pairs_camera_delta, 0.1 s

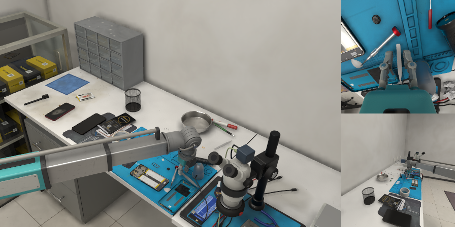R 52 235 1390, -11 74 66, 81 -32 49, 19. Camera 1016, 3 -82 -58

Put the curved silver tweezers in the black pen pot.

position x=+0 y=+4 z=+2 rotation rx=+0.2 ry=-0.1 rz=+0.1
